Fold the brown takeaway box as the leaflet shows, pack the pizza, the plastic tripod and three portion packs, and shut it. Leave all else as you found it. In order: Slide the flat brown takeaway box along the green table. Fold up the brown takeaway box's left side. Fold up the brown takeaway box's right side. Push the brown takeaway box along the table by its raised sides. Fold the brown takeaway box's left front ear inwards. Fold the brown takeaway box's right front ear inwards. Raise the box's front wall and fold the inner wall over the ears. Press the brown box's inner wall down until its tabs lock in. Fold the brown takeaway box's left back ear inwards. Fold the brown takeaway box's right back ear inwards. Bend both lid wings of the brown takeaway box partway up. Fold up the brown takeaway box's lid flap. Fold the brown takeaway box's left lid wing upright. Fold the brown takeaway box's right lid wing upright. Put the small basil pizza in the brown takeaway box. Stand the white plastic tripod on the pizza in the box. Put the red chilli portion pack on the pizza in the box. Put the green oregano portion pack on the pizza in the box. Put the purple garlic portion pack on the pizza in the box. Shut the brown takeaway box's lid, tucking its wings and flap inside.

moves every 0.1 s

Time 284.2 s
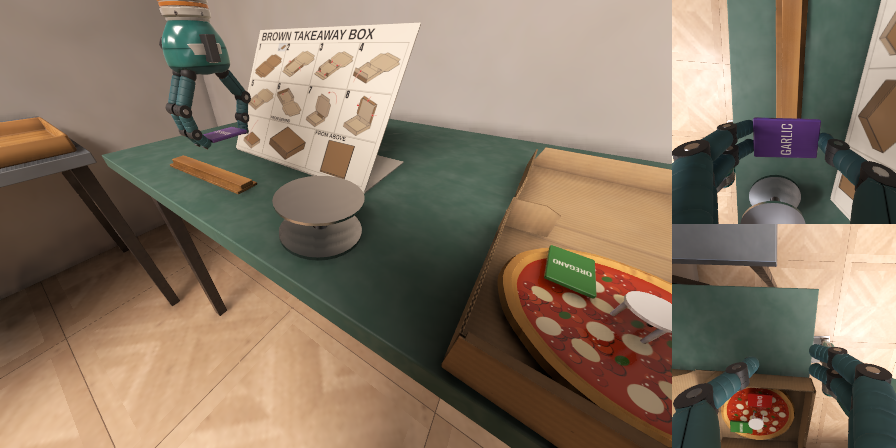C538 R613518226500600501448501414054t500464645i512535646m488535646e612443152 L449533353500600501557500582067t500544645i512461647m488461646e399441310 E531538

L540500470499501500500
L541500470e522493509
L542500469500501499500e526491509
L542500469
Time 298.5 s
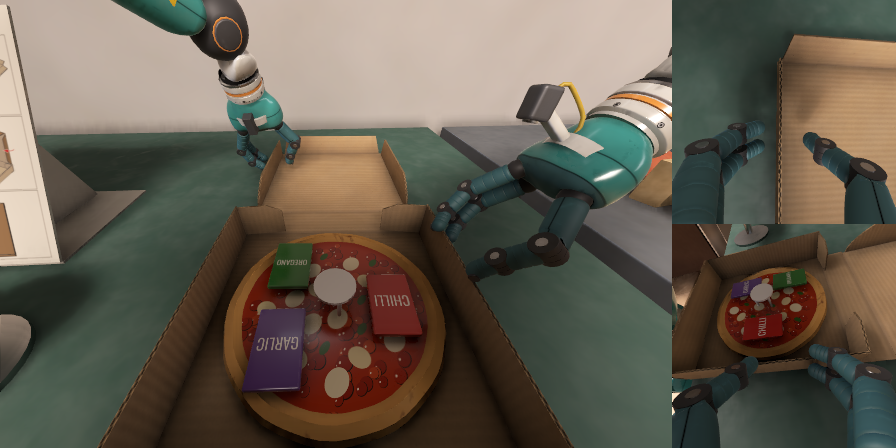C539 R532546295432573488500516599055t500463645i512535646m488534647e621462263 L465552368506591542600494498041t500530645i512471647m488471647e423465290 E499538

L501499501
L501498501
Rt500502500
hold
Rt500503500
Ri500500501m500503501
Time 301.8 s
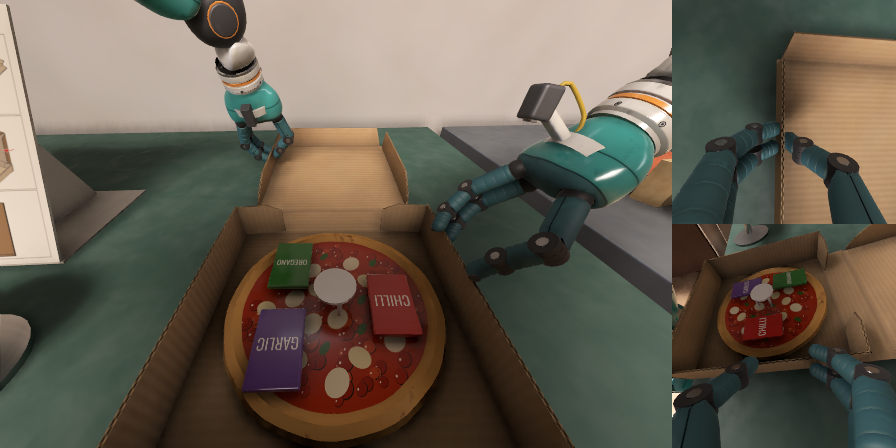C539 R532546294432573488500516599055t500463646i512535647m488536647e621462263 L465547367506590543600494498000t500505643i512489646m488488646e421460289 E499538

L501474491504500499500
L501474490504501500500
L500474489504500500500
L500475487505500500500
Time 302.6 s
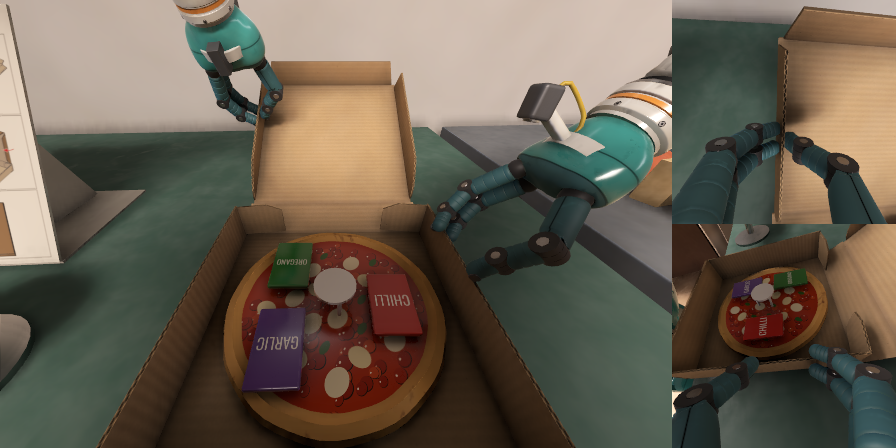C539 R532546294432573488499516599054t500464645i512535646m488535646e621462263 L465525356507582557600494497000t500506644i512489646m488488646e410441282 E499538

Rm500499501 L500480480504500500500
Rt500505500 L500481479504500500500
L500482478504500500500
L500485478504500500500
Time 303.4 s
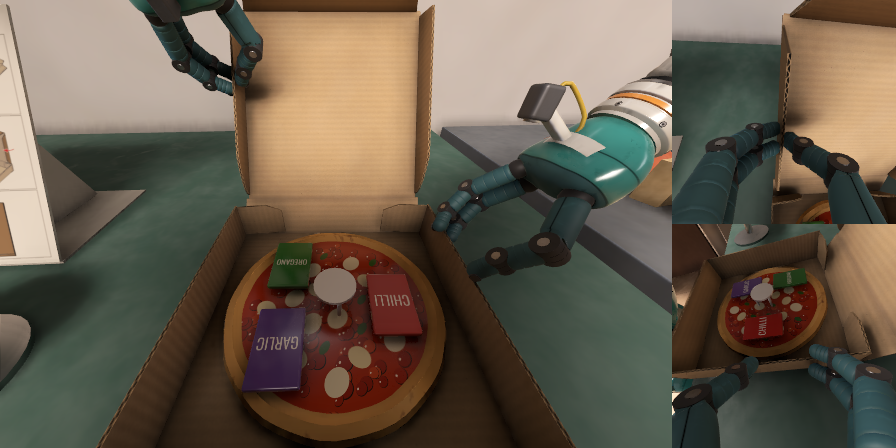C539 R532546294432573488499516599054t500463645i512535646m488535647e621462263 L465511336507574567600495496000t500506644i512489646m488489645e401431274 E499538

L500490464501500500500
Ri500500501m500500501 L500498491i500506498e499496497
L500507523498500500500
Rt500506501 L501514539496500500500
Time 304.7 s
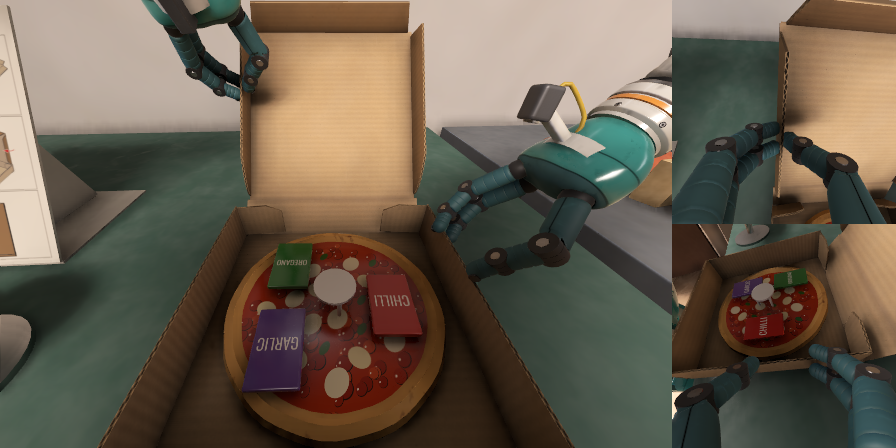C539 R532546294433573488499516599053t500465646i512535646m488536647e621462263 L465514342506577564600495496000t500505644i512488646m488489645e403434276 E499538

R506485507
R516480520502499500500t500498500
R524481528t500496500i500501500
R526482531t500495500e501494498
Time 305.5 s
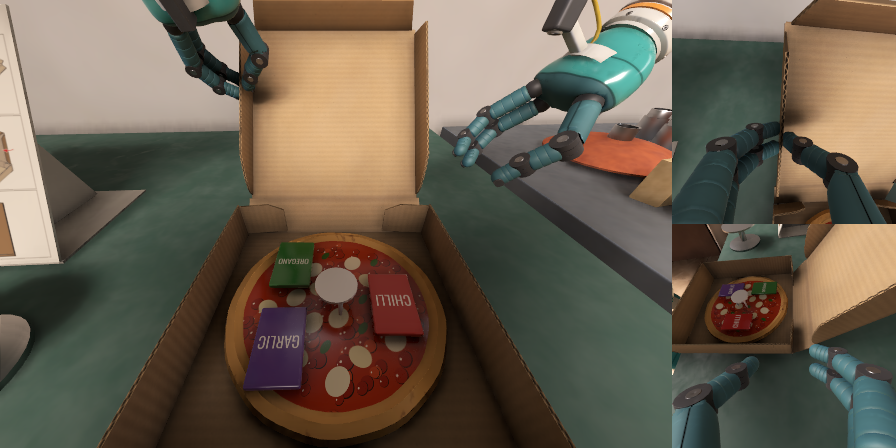C539 R543532318434574490490504599055t500464645i512535646m488536647e618458265 L465514343506577564600495496000t500505644i512489646m488489646e403433276 E499538

R497489543511490499500e479505522
R497488544512490499500e476505523
R497489543512490500500 Lt500492496
R497488543512490500500
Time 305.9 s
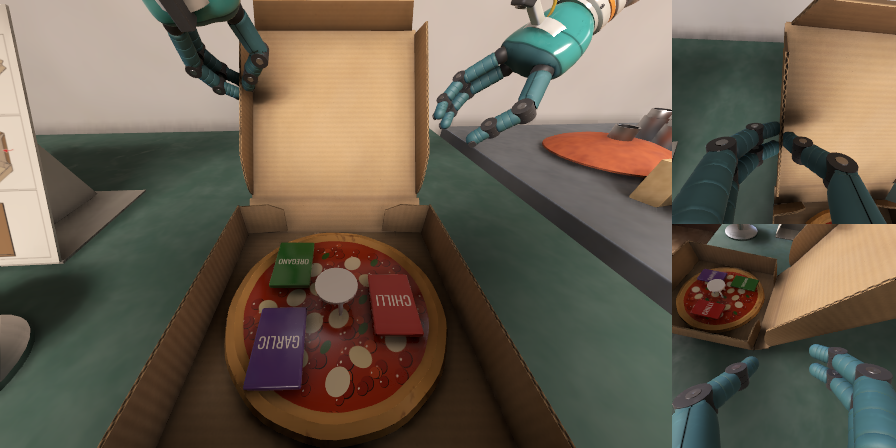C539 R542527335435576492476489596055t500464645i512535646m488536647e608461275 L465514342506577564600495496000t500505644i512489646m488489646e403433276 E499538

R497489543512490499500
R497488544512490499500
R492491534509493500500
R482497515504497500500
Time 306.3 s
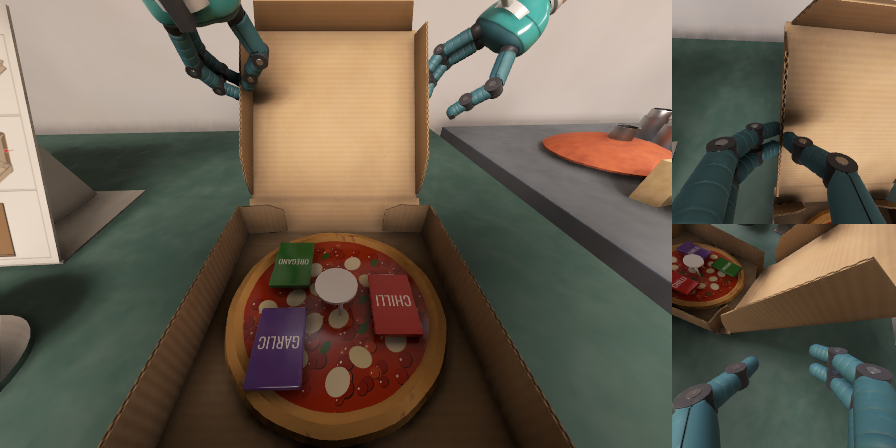C539 R539522355436577496460472588055t500464645i512535646m488536647e592465285 L465514343506577564600495496000t500505644i512489646m488489646e403434276 E499538

R478500503e490496505
R481500499e494494503
R484500499
R485500500
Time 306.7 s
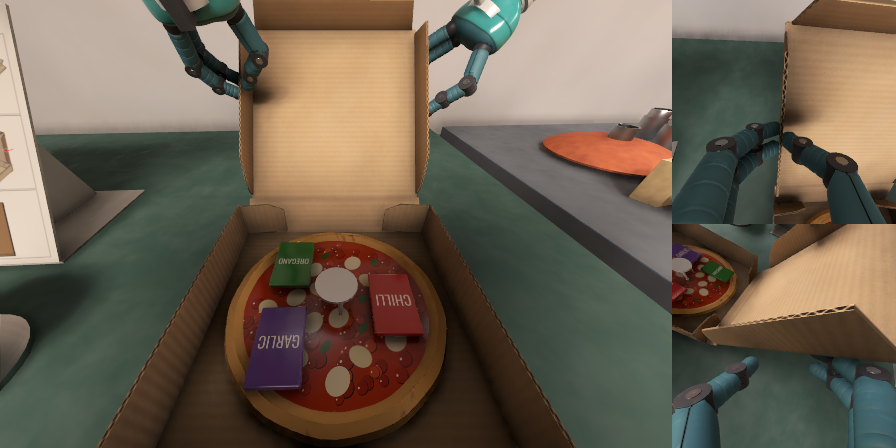C539 R531521356437577496460471587055t500464645i512535646m488536647e588464287 L465514343506577564600495496000t500505644i512489646m488489646e403433276 E499538

R489501500
R495500500
hold
hold
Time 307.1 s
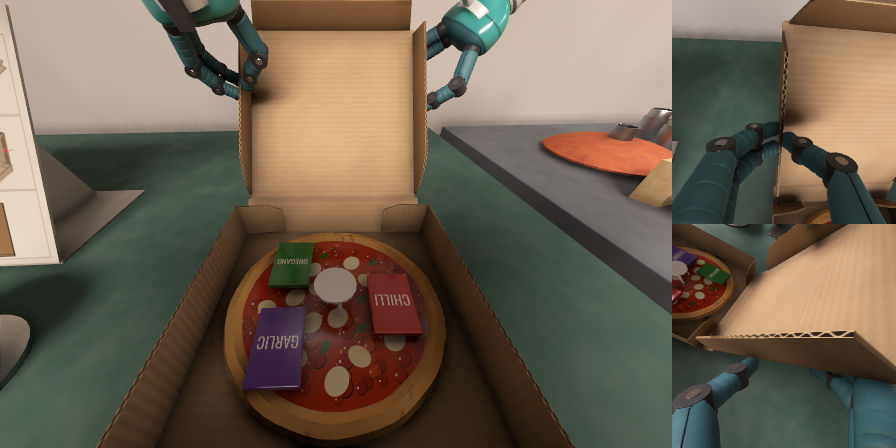C539 R528521356437577496460472587055t500464645i512536646m488536647e587464287 L465514342506577564600495496000t500505644i512489646m488489646e403433276 E499538

Ri500500501 L500499500
hold
L500500500
R499500500t500500501i500499500
L500499500i500507497m500503499
hold
Ri500499500
hold
Ri500499500 Lm500503500
L500500500t500497499i500503499m500502500
Lt500501500i500499500m500500499
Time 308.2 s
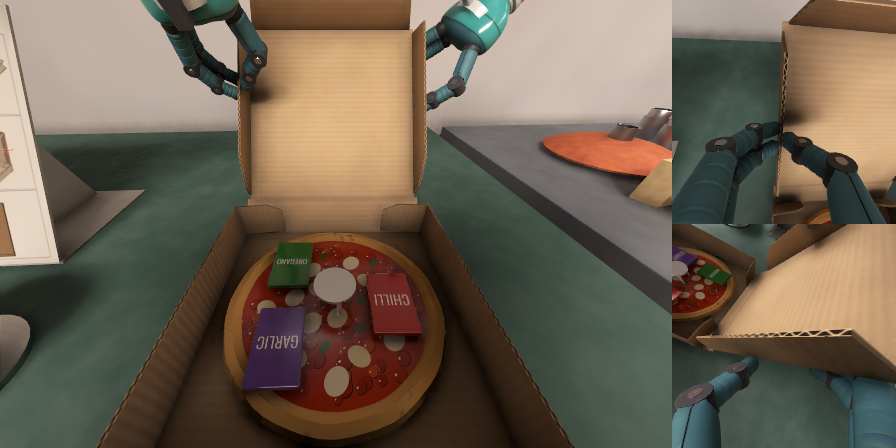C539 R528521356437577496460472587055t500463646i512535647m488536647e587464287 L465514342506577564600495496000t500505644i512488646m488488646e403433276 E499538

Rt500501499 Lt500502500i500498500m500499500
Ri500499499 Lt500503500i500497500m500497500
Lt500504500i500496500m500496500
L500501500t500512501i500492500m500490500
Lt500518501i500487500m500486500
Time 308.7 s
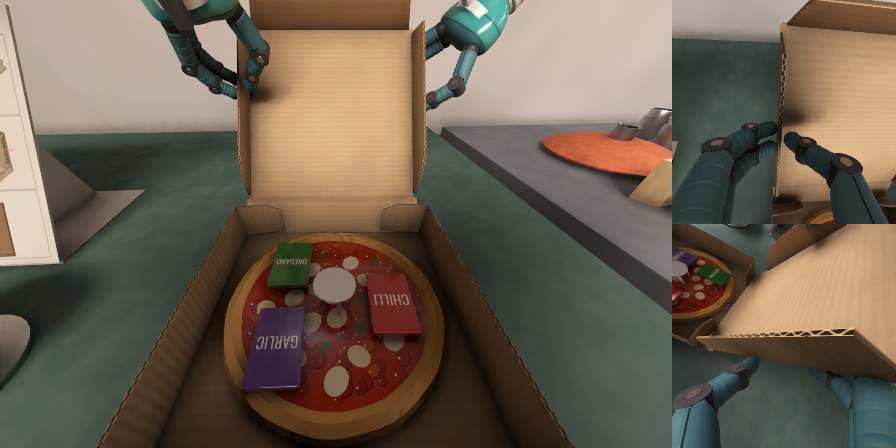C539 R527521356437577496460472587054t500464645i512534646m488536647e587464287 L465514342507576564600495496010t500510644i512483646m488484646e403433276 E499538

Lt500516501i500491500m500490501
Li500494500
Rt500499500i500500501 Lt500505500
hold
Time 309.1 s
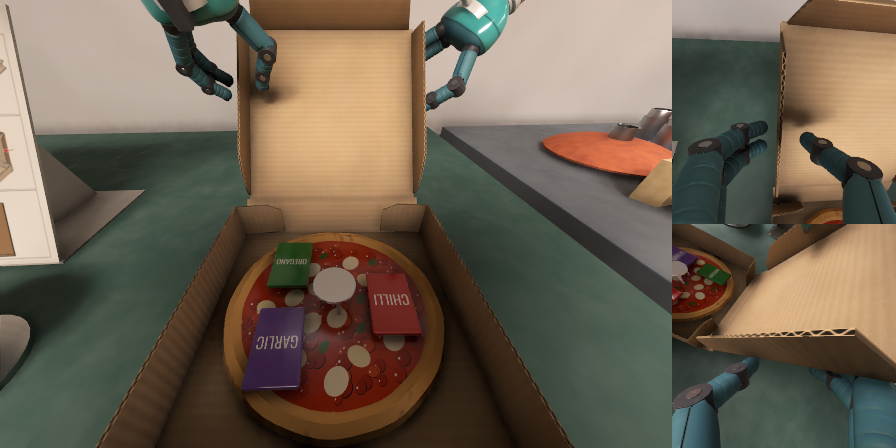C539 R527521356437577496460472587055t500464645i512535647m488536647e587464287 L465514342506577564600495496036t500527645i512474646m488474647e403433276 E499538

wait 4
Ri500501500
L500501499
hold
hold
L500498499t500501500i500499500m500499500
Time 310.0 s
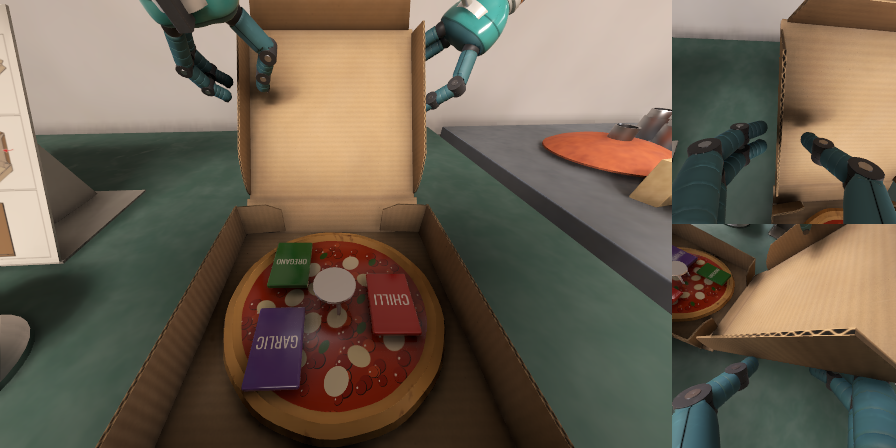C539 R528521356437577496460472587055t500464645i512536647m488536647e587464287 L465514342506577564600495496036t500527645i512474647m488474647e403434276 E499538

L500492493t500509500i500491500m500491500
Ri500499500 L500485487
L499482485
L498483484499499499500
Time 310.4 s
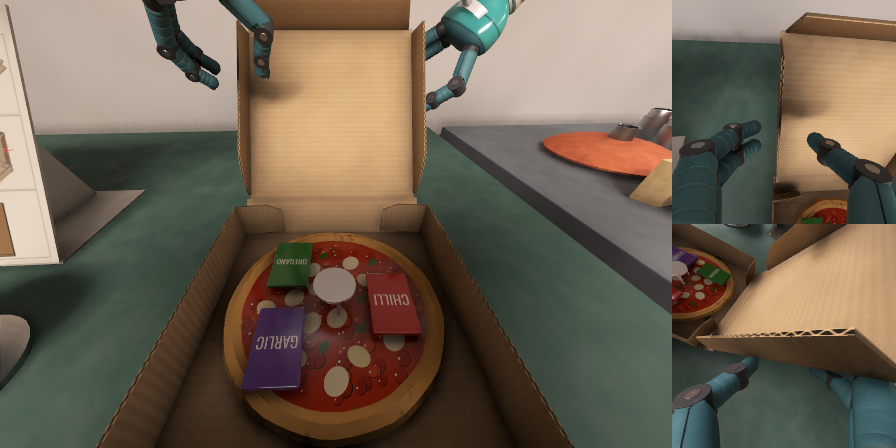C539 R528521356437577496460472587055t500463645i512535647m488536647e587464287 L465509337506576564600495496052t500535645i512466647m488466647e400430273 E499538

L497493481496496495500
Ri500500499 L495504479493492490500
L494510478491491487500e484503490
L494510478491491487500
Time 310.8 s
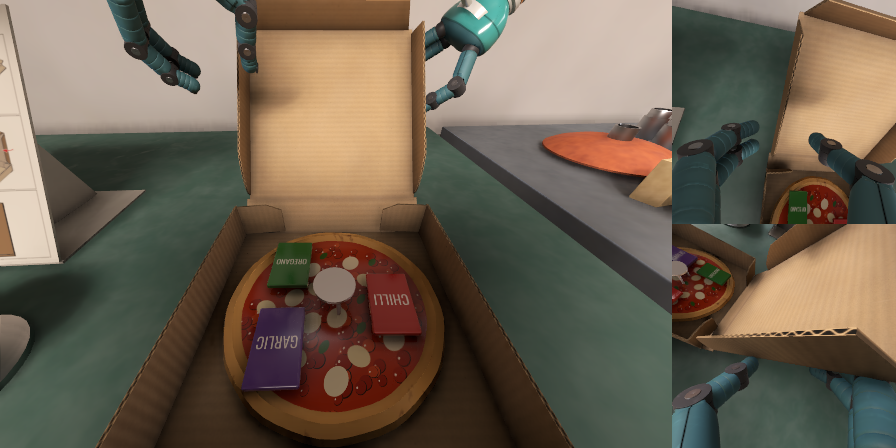C539 R528522356437577496460472587055t500463645i512535646m488536647e587464287 L463509329510580559599484505054t500536645i512465646m488465647e395430268 E499538

L495510477491490487500
L495511477491490487500
L494510477491491487500
L494510478491491487500
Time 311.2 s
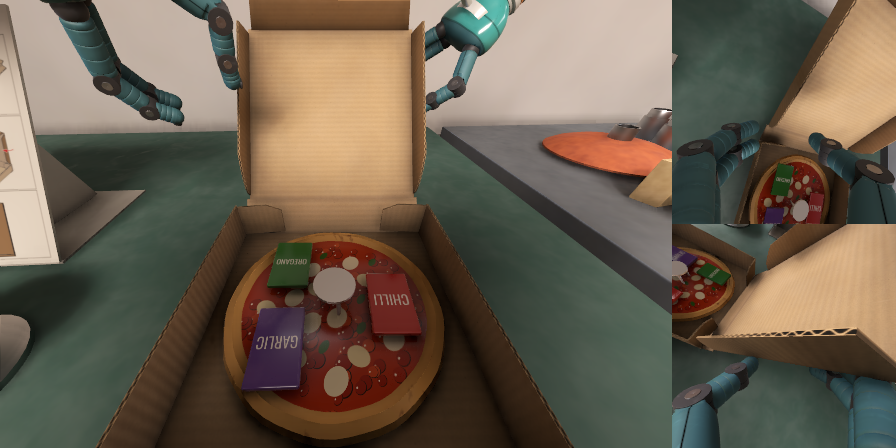C539 R528522356437577496460472587055t500463645i512535646m488536647e587464287 L461514318520585549590465525054t500536645i512465646m488465647e387434263 E499538

Ri500500501 L495510478491491487500
L495510477491491487500e484507485
L494510477491490487500e485506484
L494511478491490488500
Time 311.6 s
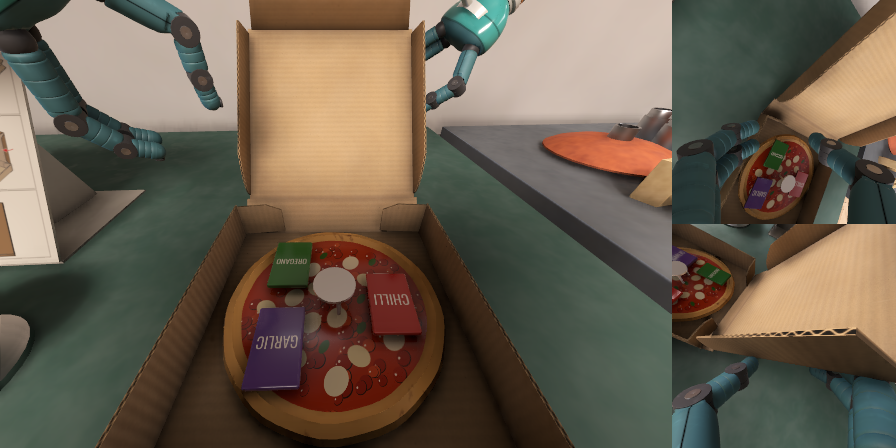C539 R528521356437577496460472587055t500463645i512535647m488536647e587464288 L459518307530586541577452543054t500536645i512465646m488465647e379437257 E499538

L496510483490490489500
L498509488489491490500
L500508491489491490500
L500508491489490491500
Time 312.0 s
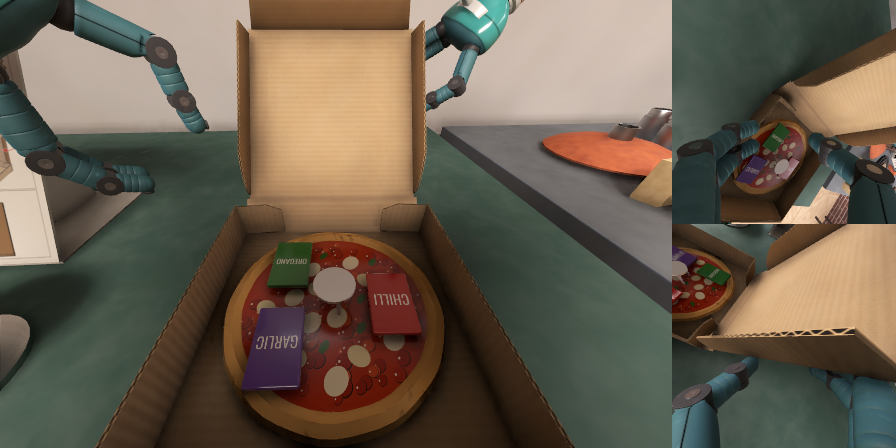C539 R528521356437577496460472587055t500463645i512535647m488536647e587464287 L458522301539586533561449561054t500536645i512465646m488465647e375440252 E499538

L499508491489490491500
L499508491489490491500
L499508490489490490500
L499509490489490490500
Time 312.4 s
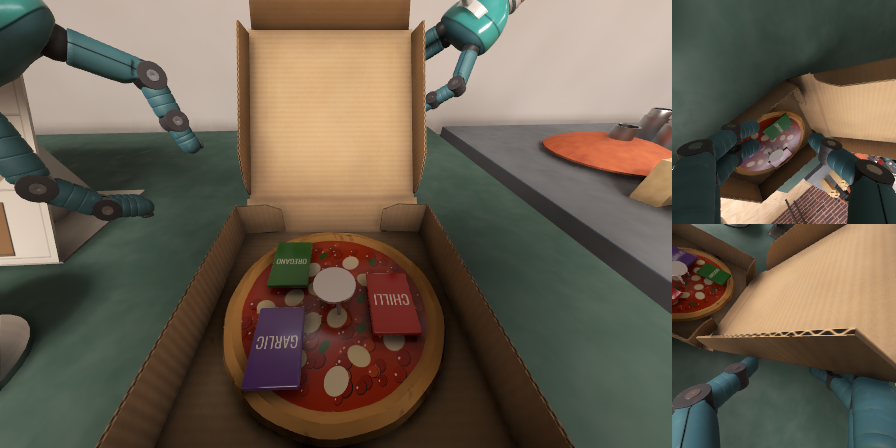C539 R528521356437577496460472587055t500463645i512535647m488536647e587464287 L458526297547585525543454578054t500536645i512465646m488465647e372443250 E499538

L499509491489490491500
L500508491489490491500
L500509490489490491500
Ri500499499 L499509490489491491500
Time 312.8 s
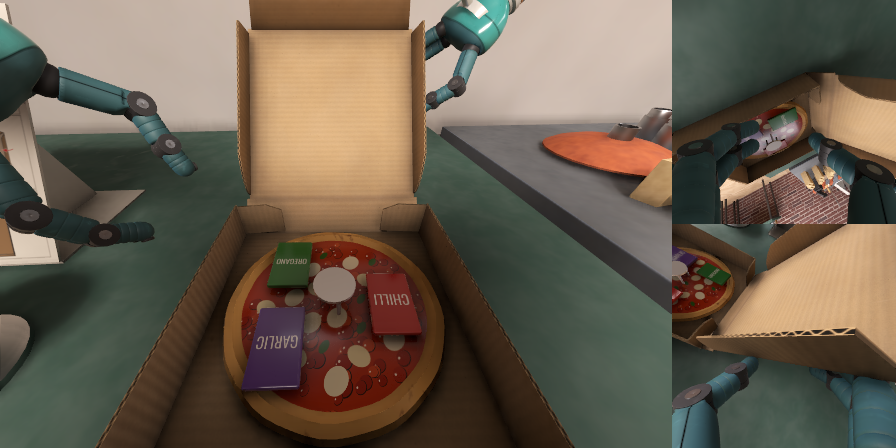C539 R528521356437577496460472587055t500463645i512535647m488536647e587464287 L458529292555581519523463590054t500536645i512465646m488465647e370446248 E499538

L499508490489491490500
L499508490489490490500
L499509490489490491500
Ri500501500 L500510491490491492500
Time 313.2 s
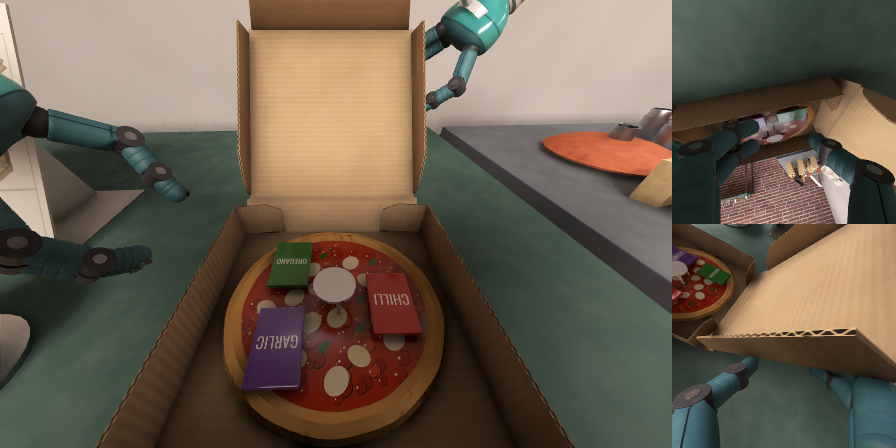C539 R528521356437577496460472587054t500463645i512534646m488536647e587464288 L458533288564575514505477597054t500536645i512465646m488465647e368449245 E499538

L502513492494494495500e501507503
Ri500501501 L504516494498498498500e504504509
L506516495
L505516496
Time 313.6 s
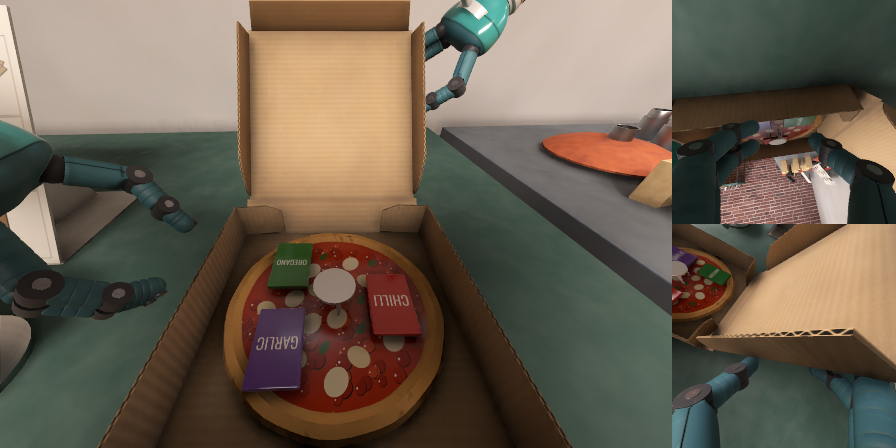C539 R528522356437577496460471587055t500463645i512535647m488536647e586464287 L460540285567573514499482598054t500536645i512465646m488465647e369452247 E499538

L503511497
hold
hold
hold
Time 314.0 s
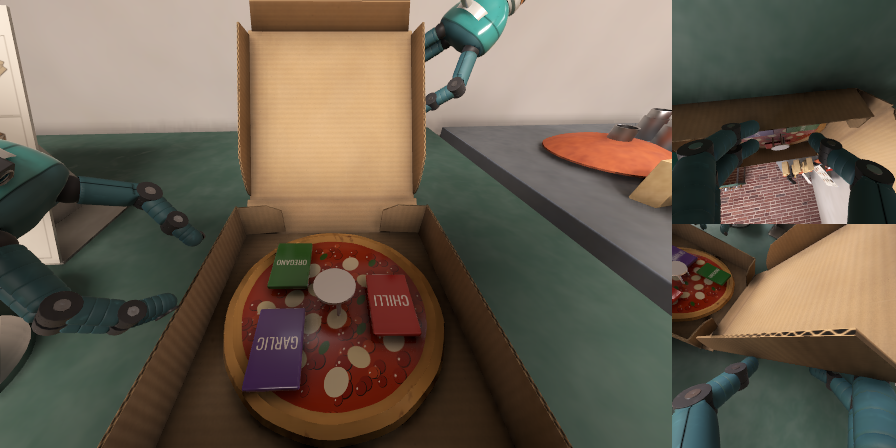C539 R528522356437577496460472587055t500463645i512536647m488536647e586464287 L460543284567573514499482598054t500536645i512465646m488465647e370453250 E499538

L500501498
L500502496499499500500
L501505496
L500507498
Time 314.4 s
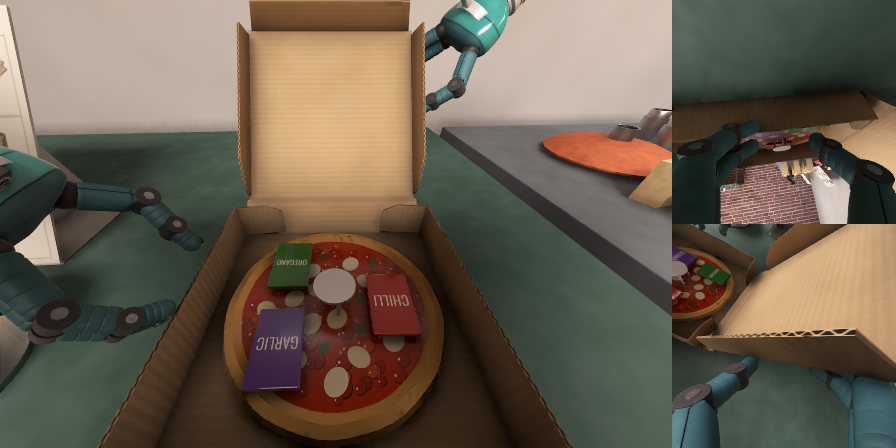C539 R528522356437577496460472587055t500463645i512536647m488536647e586464287 L461544283567573514498483599054t500536645i512465646m488465647e370453250 E499538

L500508500
L500508500
L499507500
Ri500499499
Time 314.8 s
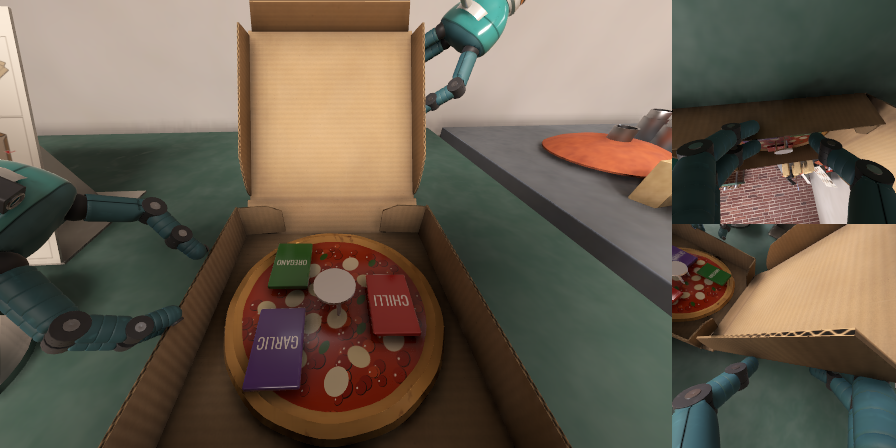C539 R528522356437577496460471587055t500463645i512536647m488536647e586465288 L461546283567573514498484599053t500536645i512465646m488468645e371454252 E499538

hold
Lm500495502
hold
Lm500494502
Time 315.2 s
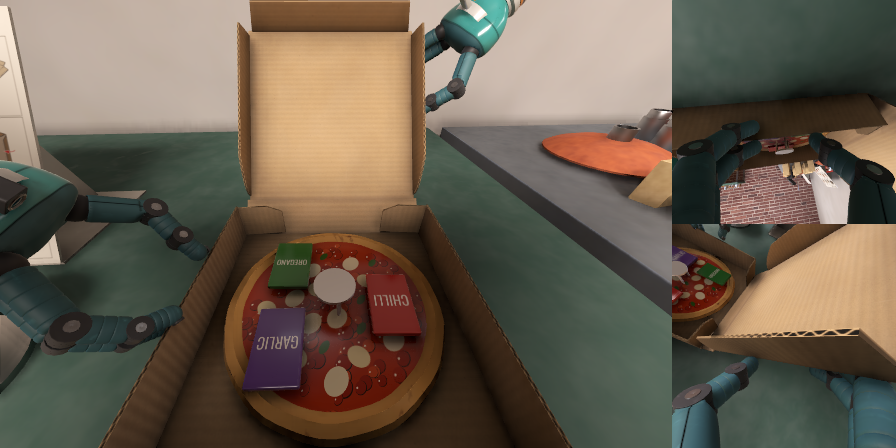C539 R528522356437577496460472587055t500463645i512535646m488536647e586465288 L461546282567573513498484599052t500536645i512465646m488468645e371454252 E499538

R499496496501499499500 Lm500493503
R499490485503496498500i500500501
R499485477504494498500 Lm500492503
R498484475505494498500 Lm500492503
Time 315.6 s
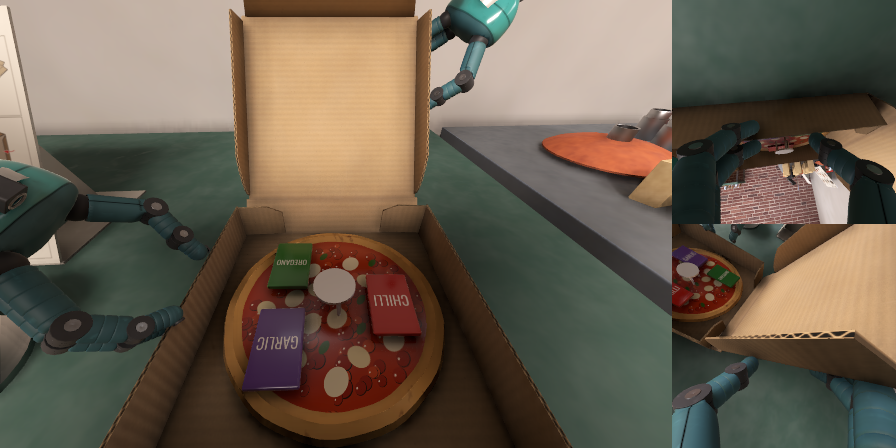C539 R527518350438579496455469584055t500463645i512535647m488536647e593460285 L461546282567573513498484599053t500536645i512465646m488468646e371454252 E499538

R497485473505493498500 Lm500491503
R497485470506491497500 Lm500490503
R497487470507490496500e518481486
R498491473507492497500e516483487 Lm500489503
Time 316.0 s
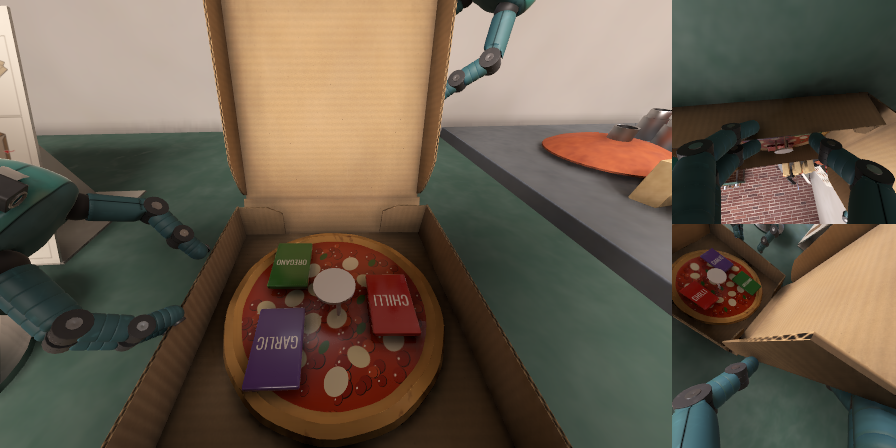C539 R526512337442581496444464575055t500463645i512535647m488536647e602453278 L461545283567573513498484599053t500536645i512465646m488467646e371454252 E499538

R498495477506493498500e514489488
R499495479506494499500e513492488 Lm500488503
R499495479506494499500e513492487
R499497478505494499500 Lm500488502
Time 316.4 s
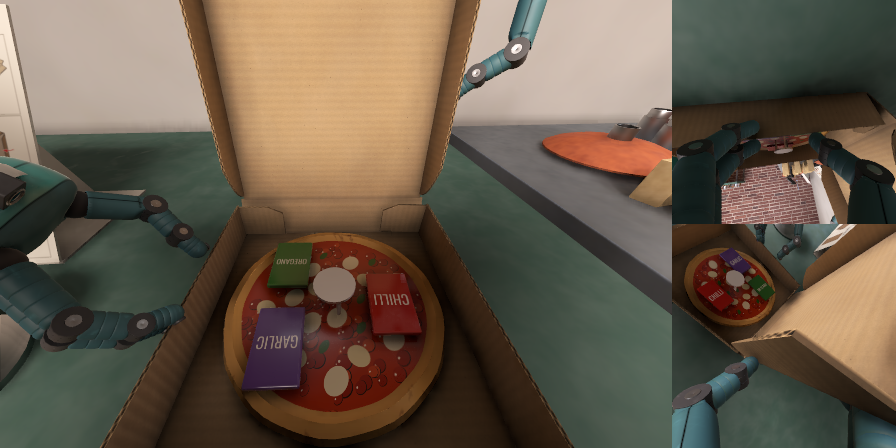C539 R526509327444583499437458565055t500463645i512535647m488536647e608448273 L461545283567573513498484599053t500536645i512465646m488467647e371454252 E499538

R499500477505494500500 L496506501m500488502
R499500477505494500500i500501500 Lm500487502
R500501477504495500500
R500502479504496500500 Lm500486501
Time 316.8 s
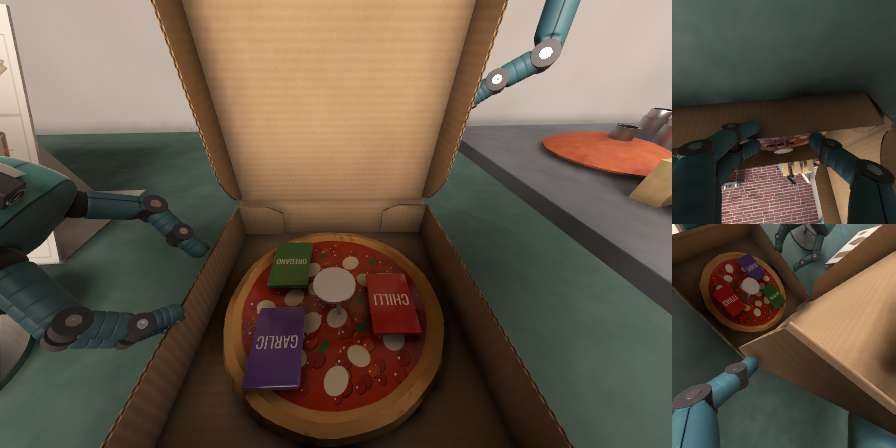C539 R526509318444583500432454557055t500463645i512535647m488536647e614447267 L461545283567573513498484599053t500536645i512465646m488467647e370454252 E499538

R500503480504496500500
R499504480504496500500 Lm500486501
R499506477505494500500i500499499e507496490 Lm500486501
R499511472507491499500
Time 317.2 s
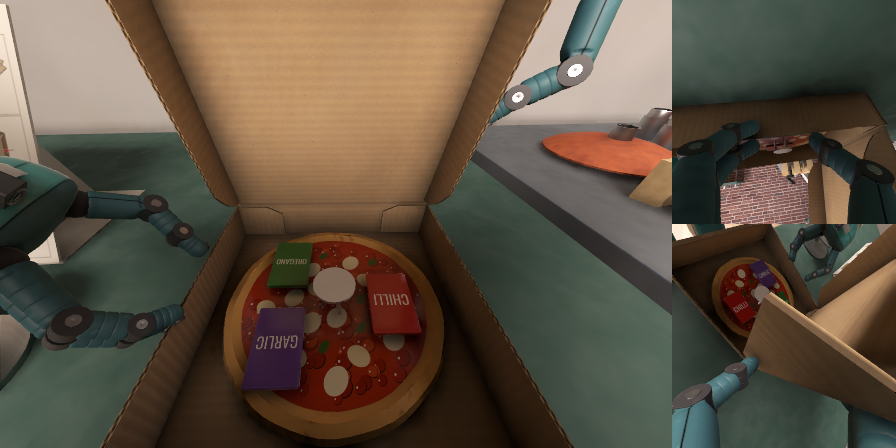C539 R526511308443582502428449548056t500463645i512536647m488536647e618446263 L461545283567573513497484599054t500536645i512465646m488466646e370454252 E499538

R499515470509489499500 Lm500486501
R499517472507489499500
R499514481504492500500i500498500
R499508491501496500500 Lm500485502
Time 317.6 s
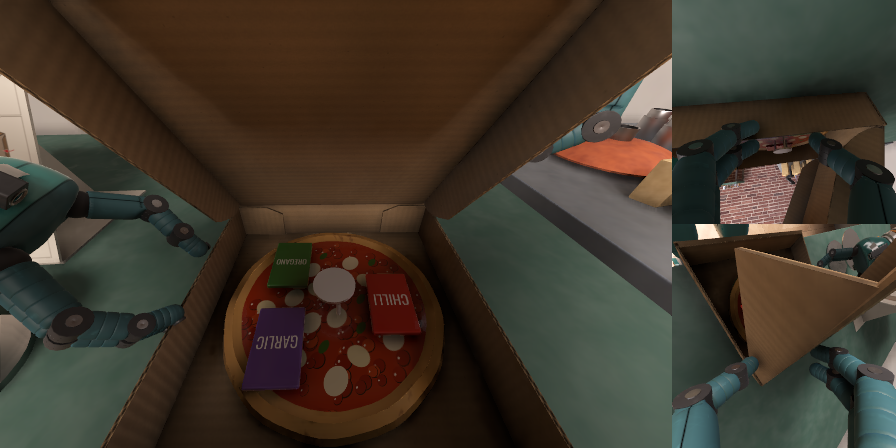C539 R525517296443582503422446531055t500463645i512536646m488536647e621448259 L461545283567573514497484599054t500536645i512465646m488465646e371454252 E499538

R500502498i500498501
hold
hold
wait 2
R500501501i500498500
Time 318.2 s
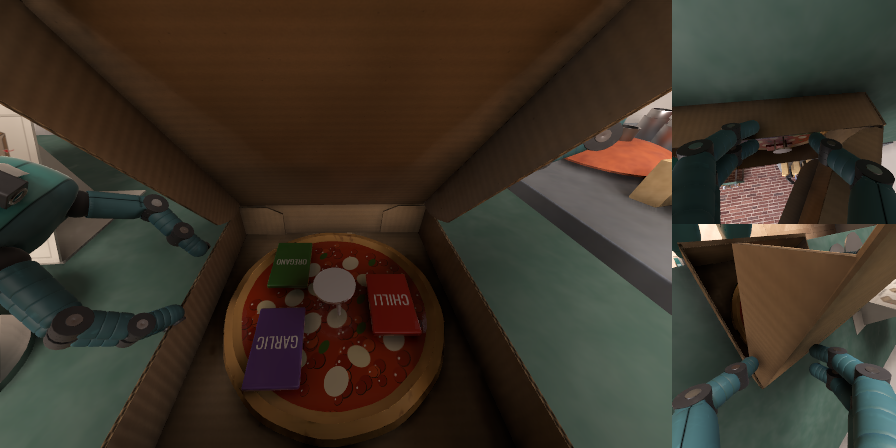C539 R525518296443582502422446531055t500463645i512535647m488536647e621448259 L461545283567573514497484599054t500536645i512465646m488465647e371454252 E499538

hold
hold
hold
L497500501
L496494502
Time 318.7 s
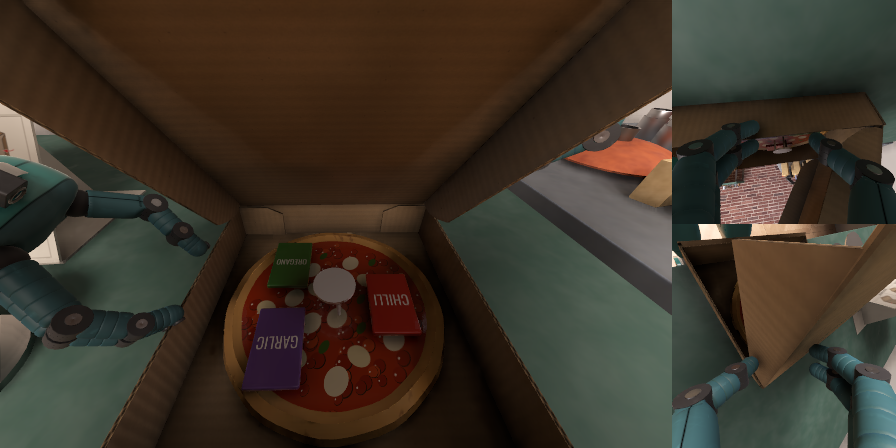C539 R525518296443582502422446531055t500463645i512535647m488536647e621448259 L461545283567573513497484599055t500536645i512465646m488462648e370454251 E499538

L492489502
L487486502m500499499
L482487500m500510498
L480489499m500512498
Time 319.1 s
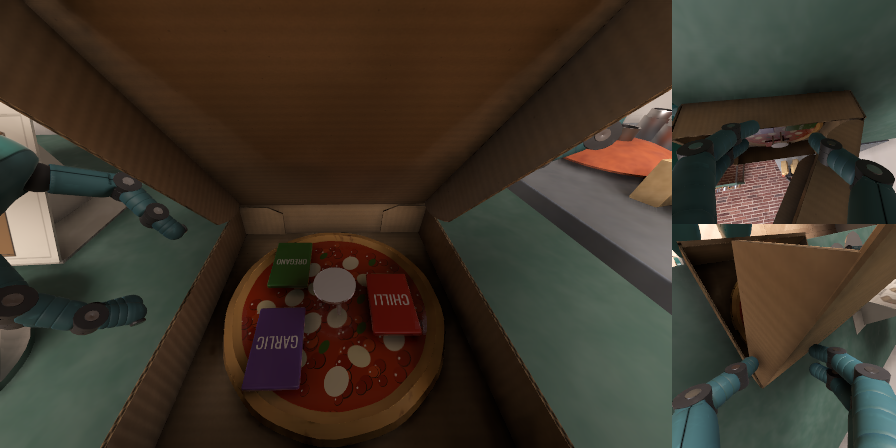C539 R525518296444583502422446531055t500463645i512535647m488536647e621448259 L456539284567573514498483599059t500536645i512465646m488454648e366452243 E499538

L479489499m500510499
L480489500501501500500
L490490503504506502500
L500492506507511503500
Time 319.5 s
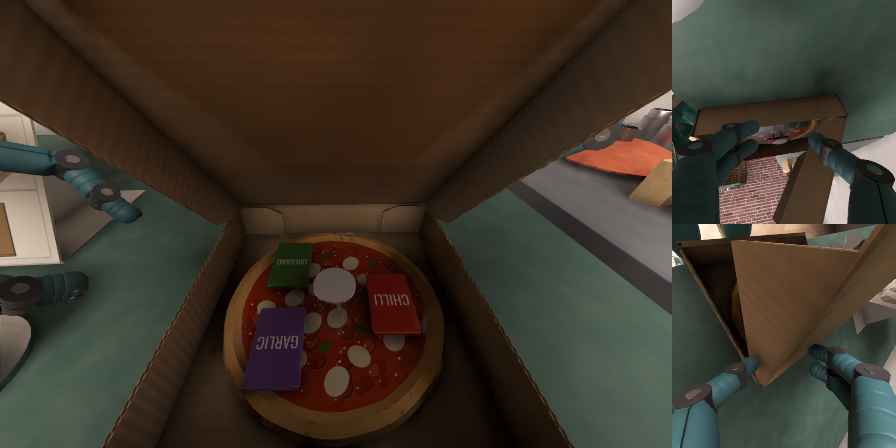C539 R525518296444583502422446531055t500463645i512535647m488536647e621448259 L448534284566574514502480598054t500536645i512465646m488464647e363450234 E499538

L504492508509513503500m500501500
L504491508509514503500
Ri500499500 L504491508510514503500
Ri500500499 L504491508510514503500
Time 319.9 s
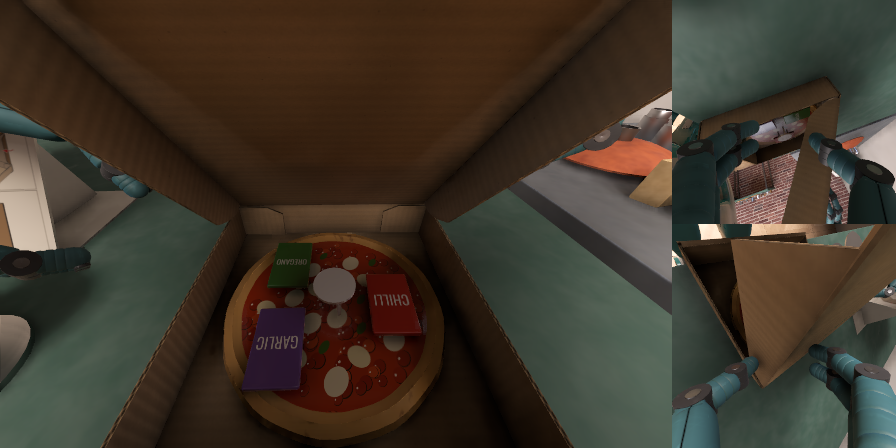C539 R525518296444583502422446531055t500463645i512535647m488536647e621448259 L450530287565575510523467592054t500536645i512465646m488464647e364450237 E499538

L503491507509514503500
L503491508509514503500
L504491508509514503500
Ri500499500 L504491507509514503500
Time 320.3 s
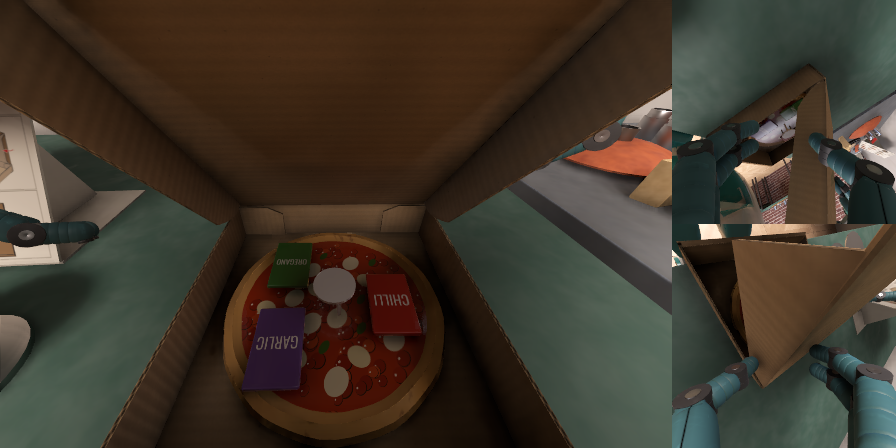C539 R525518296444583502422446531055t500463645i512535646m488536647e621448259 L451526291564577507544457579054t500536645i512465646m488465647e366450240 E499538

L504491507510513503500
L504491507510513503500
L504491508509514503500e505495509
Ri500499501 L504492508509514503500
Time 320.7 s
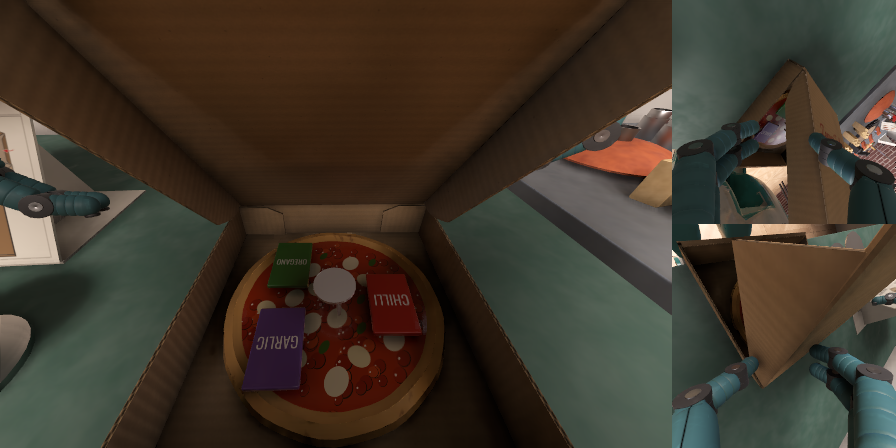C539 R525518296444583502422446531055t500463645i512535646m488536647e621448259 L453522294561579505561449561054t500536645i512465646m488465647e367449243 E499538

L504491508510514503500
L504491507509514503500
L503491507509514503500
L503491507510513503500
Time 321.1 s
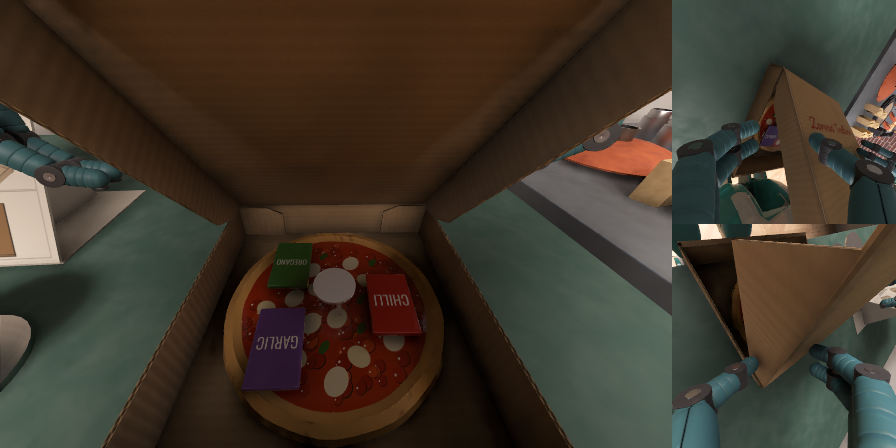C539 R525518296444583502422446531055t500463645i512535647m488536647e621448259 L454518297559581504574445538054t500536645i512465646m488465647e369448246 E499538

Ri500499500 L504491507510513503500
L506492506509513503500
L514497502505508502500
L521503495
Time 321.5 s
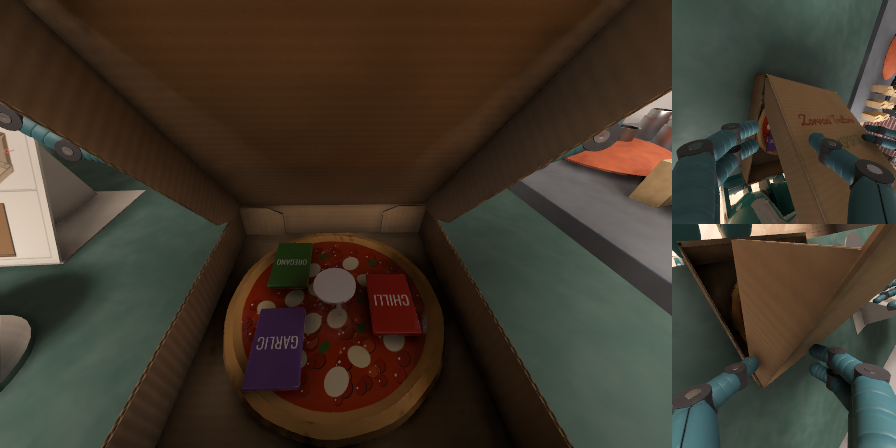C539 R525518296444583502422446531055t500463645i512535647m488536647e621448259 L458515299556583504581444517054t500536645i512465646m488465647e371448250 E499538

L519506492
L514506492
Ri500499499 L510506492
L509505492
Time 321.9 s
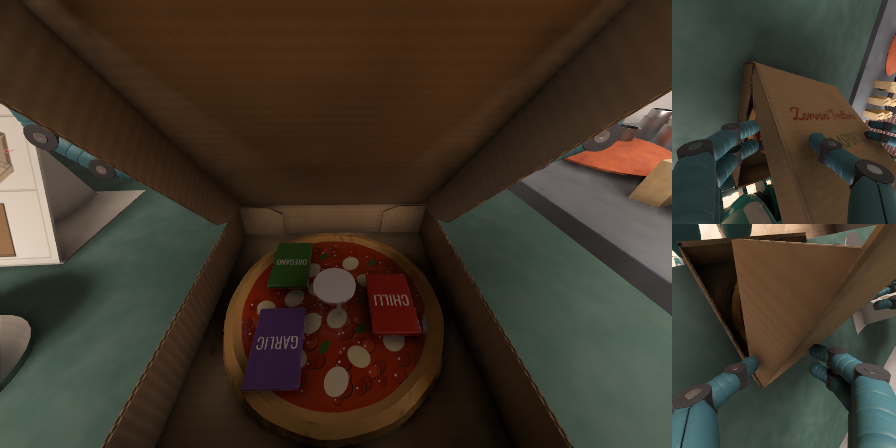C539 R525518296444583502422446531055t500463645i512535647m488536647e621448259 L465518296556583504581445518054t500536645i512465646m488465647e373448254 E499538

L505503495
hold
Ri500499500 L500500500
hold
L501500500
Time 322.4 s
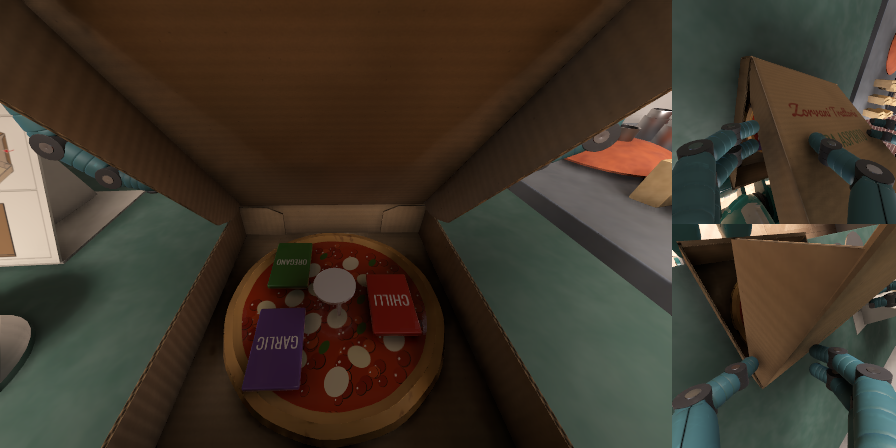C539 R525518296444583502422446531055t500463645i512535646m488536647e621448259 L466519295556583504581445518054t500536645i512465646m488465647e373449254 E499538

R497501500 L504501500
R495501500500499500500 L507501500
R493501500 L508501499
R493502500 L508502498
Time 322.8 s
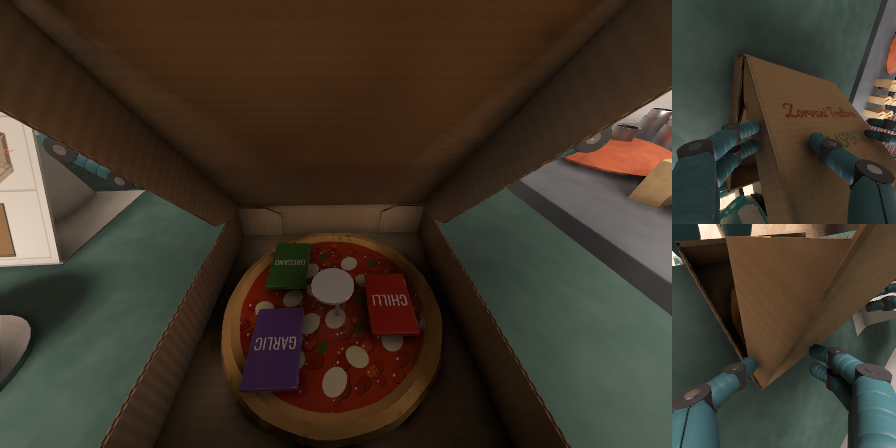C539 R524518296444583501421446530056t500462645i512535646m488536647e620448261 L469519295556583504581445518054t500536645i512465646m488464647e375449256 E499538

R495506497t500502501i500499501 L505506496e504499505
R498509494499499500500i500500501 L502510494499501500500
R499511492498499500500t500503500i500498500m500498499e499502502 L501511493498501500500
R499511492t500506499i500496499m500495499e499501501 L501511493498501499500m500502500
